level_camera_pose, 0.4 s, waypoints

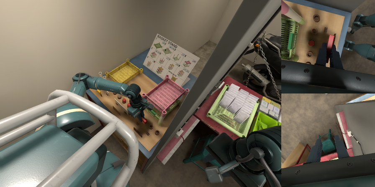R 232 425 54, 0 100 0, -59 0 81, 32. L 43 721 331, 25 94 -25, -71 0 -71, 9. Base. Camera 897, 4 82 58, 100 -5 0
R558606263500600500441500581032 L511680333525594475429500429009 B500500500

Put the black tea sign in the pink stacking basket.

L528662357524594475429500430000
